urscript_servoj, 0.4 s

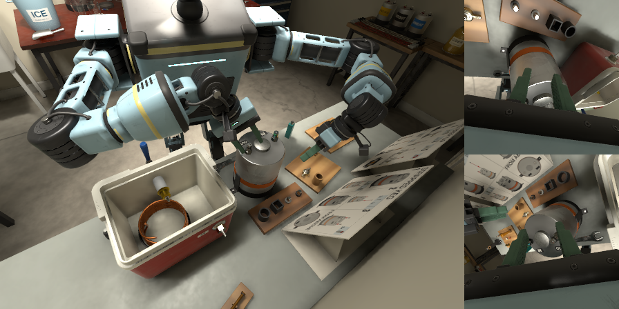R joints 108 17 -74 111 85 -76 96, 402 79 1093, 12 49 -86, 1 -87 -49, 45. L joints 109 67 -89 108 115 -79 -118, 426 277 1005, -14 -44 -89, 43 -83 35, 34. Torso joints 457. Base. Camera 780 -126 1542, -60 25 -76, 32 95 6
servoj([1.8922, 0.2930, -1.2928, 1.9435, 1.4770, -1.3292, 1.6746]) # right
rq_move(150) # right
servoj([1.9042, 1.1705, -1.5585, 1.8821, 2.0109, -1.3856, -2.0543]) # left
rq_move(176) # left
set_torso([0.457])
set_base([0.000, 0.000, 0.0000])

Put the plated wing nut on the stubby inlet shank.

servoj([1.8105, 0.4765, -1.2180, 1.9609, 1.5856, -1.2767, 2.0271]) # right
servoj([1.8879, 1.3404, -1.6818, 2.0677, 1.6513, -1.3775, -1.9855]) # left
set_base([0.000, 0.000, -0.0001])
